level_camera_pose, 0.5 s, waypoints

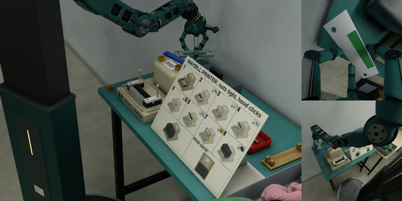R 191 884 1726, 0 100 0, -84 0 -54, 53, tips 0 -31 150, 38 22 153, -26 15 150. Base. Camera 994, 0 55 83, 100 0 0
R548721682500600500416500446053t500500500i500500500m500500500 B500500500

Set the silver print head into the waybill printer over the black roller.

R547709681500600500415500447038t500506498i476486492m511494496
